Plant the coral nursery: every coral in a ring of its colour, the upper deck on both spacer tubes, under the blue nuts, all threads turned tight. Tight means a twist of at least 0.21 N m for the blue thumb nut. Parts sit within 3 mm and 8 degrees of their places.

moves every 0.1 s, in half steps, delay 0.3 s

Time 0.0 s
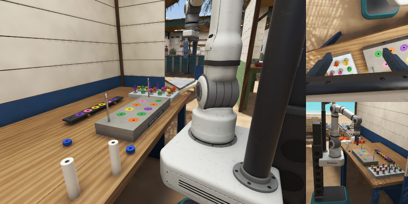C517 R547508464501600501443501418110e548431372

hold
B498500497
B491500490
B482500478
B473501464
R504500499 B465501451
R502500500 B458502439
B452503429
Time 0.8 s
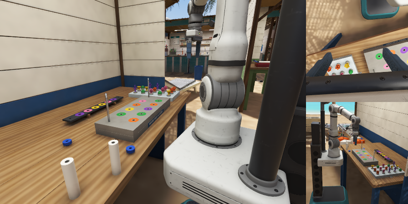C517 R553508461501600501441501419110e551431370

R502498499 B448503421
B446504414
B445505411
R500500498 B446506410
B449507413
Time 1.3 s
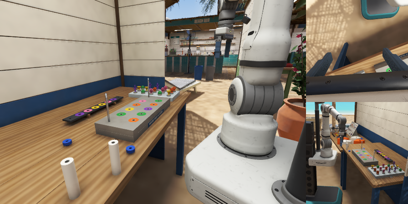C517 R592508444501600500428501431110e574431354

B453509420
B460509431
B467510447
R498500501 B474512470
R494498499 B483512485
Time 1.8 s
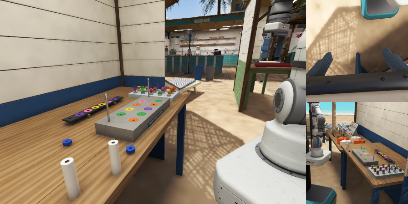C517 R634508419501600500413501451110e594431336

R497502505
B501514504
B509514497
B517513484
B525512466
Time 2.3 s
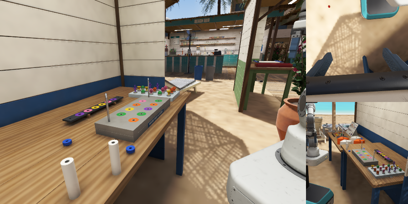C517 R643508410501600500410501457110e598431331

R500500502 B532511451
B538509437
B545507426
B550506417
R502502500 B554504410
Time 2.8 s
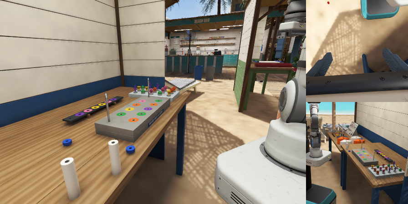C517 R639508422501600500409501458110e593431343

B556502406
B558500403
B559498402
B559496402
B557494406
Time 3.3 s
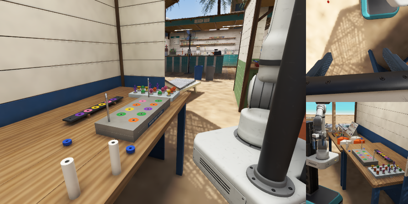C517 R643508441501600500404501473110e585431370

R502500500 B554494415
B550493423
B546491433
R501500502 B539491443
B532491456
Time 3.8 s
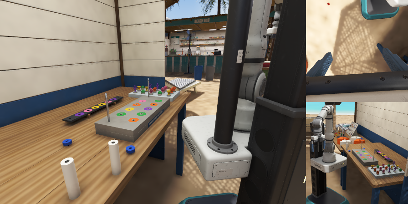C517 R654508455501600500400501493110e583431398

R500500500 B524490472
B515490488
R498500500 B507489501
B502489511
B499489520
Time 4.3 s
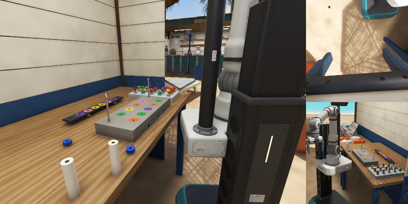C517 R663508460501600500400501508110e584431414

B498489534
R498500500 B498489548
R498500501 B497489564
B496489578
B497489590
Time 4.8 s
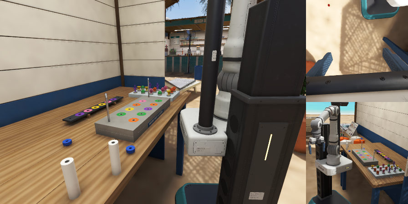C517 R659508465501600500400501503110e583431415

R500500502 B497490599
R497500503 B497489607
B497490611
R500500500500498500500 B500492611
R493500504 B498489609
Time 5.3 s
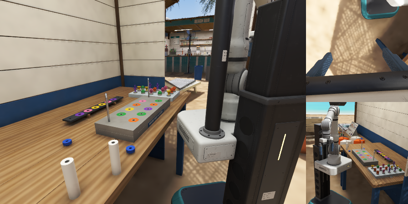C517 R643508480501600500402501480110e581431413

B498489604
B500492593
B499489582
R509500498 B499489568
B501492551
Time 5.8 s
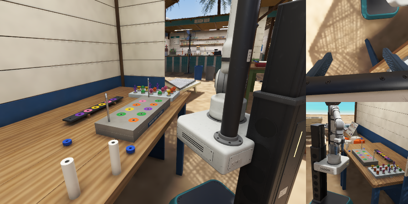C517 R619508492501600500411501455110e577431411

R492500500 B501490540
R506500499500502500500 B501490526
R506500499
hold
hold
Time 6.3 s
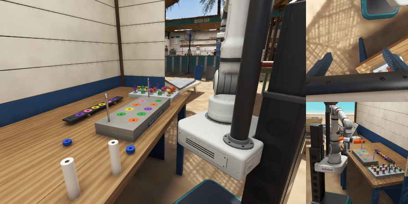C517 R606508495501600500419501441110e576431409

hold
hold
hold
hold
hold
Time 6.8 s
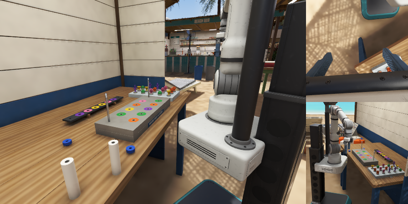C517 R604508495501600500419501441110e576431409

hold
R485510505500488500460 B500500500
R465520510500472500460
R441534517500452500460
R422546525500438500460
R411554528500430500460
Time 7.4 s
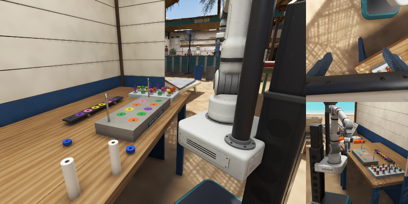C517 R603509496501600500421501438110e576431408

R410554526500426502460
R407554528500426502463
R407554529500426502500
R409554530501426502500
R409556528501424502500
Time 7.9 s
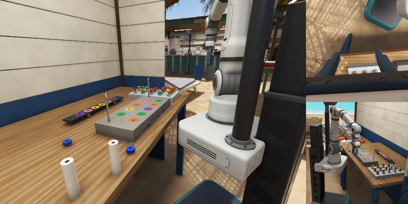C517 R581522502501600500472500404067e576431417

R407556528502424500500
R407554529500426500500
R407554529500426502500
R409554530500426502500
R409554528501426502500
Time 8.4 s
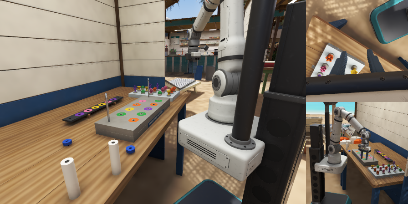C517 R557537510501600501538500408043e571433432

R413550529501430502500
R431540523500446502500
R453528516500462500500
R476514507502480500500
hold
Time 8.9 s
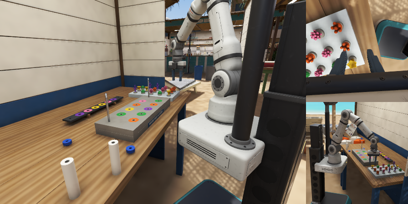C517 R536549517501600501583500445043e562438445

hold
R502500500500500502500
hold
hold
R500512502
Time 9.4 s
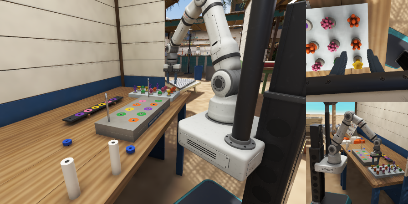C517 R530553519500600501592500460043e559440449

R499528504
R499548504
R499560504
R500560502
R500552500
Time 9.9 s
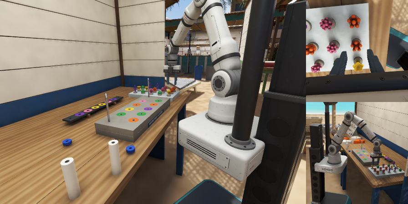C517 R529557520500600501592500460043e558442452

R500538498
R500526500
R500514500
hold
hold
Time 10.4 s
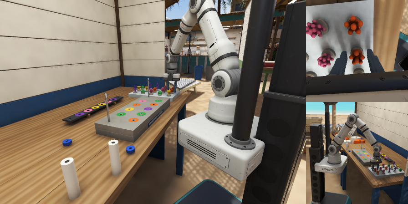C517 R529570520500600500592500460043e555446459

R500498500500500500484
R500500500
hold
hold
hold
hold
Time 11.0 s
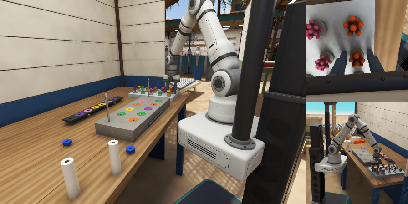C517 R529571520500600500592500460038e555447459

hold
R500500500500500500497
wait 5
R500482500
R499460498
R494436488
R490426473
R479428448
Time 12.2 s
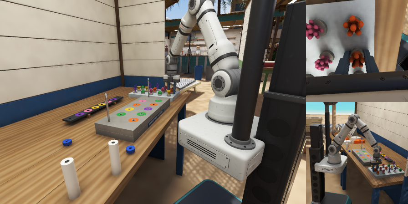C517 R529570520500600500592500460030e555446459

R468438425
R462452409
R459464402
R458474398
R459482396
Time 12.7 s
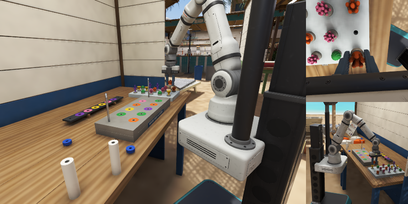C517 R525553510500600501592501460030e558438443

R459488396
R457490395
R457494395498500500500
R457496395
R457498395
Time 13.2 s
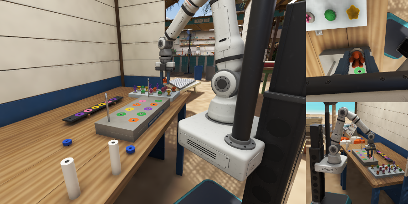C517 R513546481500600501592501460030e563433423

R455500395
R457504395
R454504397
R455504395
R455506395
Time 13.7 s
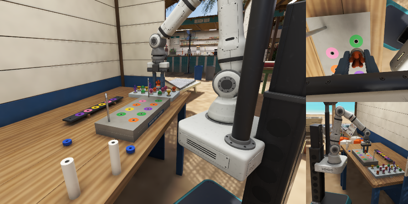C517 R501546454500600501592500460030e565432415

R457508395
R457508395
R455508395
R455510395
R454510397
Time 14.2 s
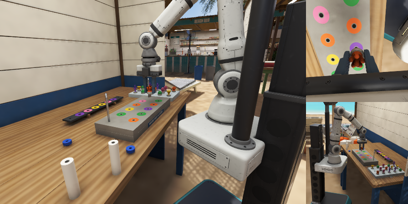C517 R490547427500600501592500460030e562432412

R457510404
R467508422
R476506445
R486504472
R494502490
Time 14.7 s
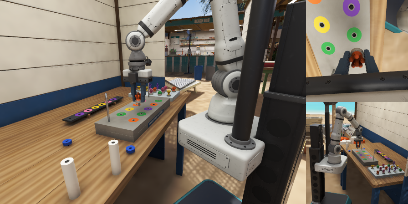C517 R479549401500600501592501460030e551434407

hold
hold
R496516501
R494532501
R493546503
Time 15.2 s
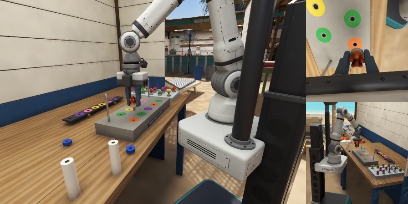C517 R476550396499600500592500460030e549434406

R496548501
R498542501
R498534500
R500530500
R500526500
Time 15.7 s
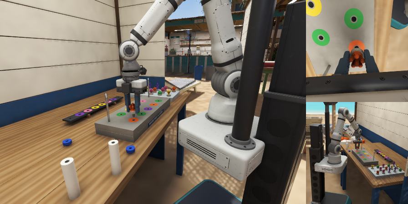C517 R475560396500600500592500460030e541437404

R500514500
hold
R500502500
hold
R500502500500500498514
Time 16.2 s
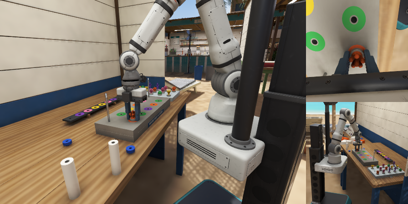C517 R475565396499600500592501460030e538438404

hold
hold
hold
hold
hold
R500480500
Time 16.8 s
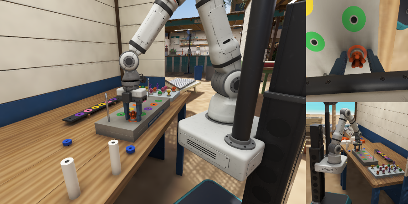C517 R475566396500600500592500460044e537439404

R501456502
R506428510
R513412522
R524416545
R537430568
R543452588500500500500
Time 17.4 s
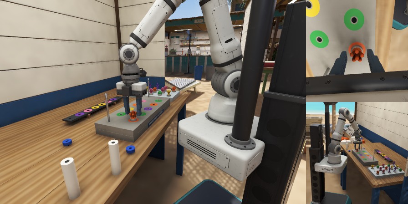C517 R475555397500600500592500460044e548435406

R547472597
R546488601
R544498603
R541504606
R538510608
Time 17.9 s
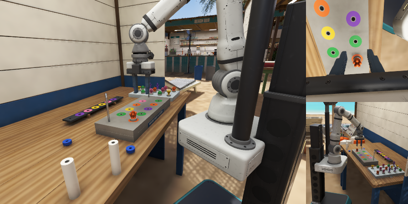C517 R486541417500600500592500460044e565431411

R535514607
R532518608
R530518610
R529518612
R525518611
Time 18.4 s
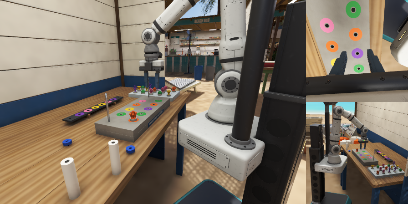C517 R496542442500600499592500460044e567431413

R523518612
R519518611502500500500
R517518613
R515518612
R512518614
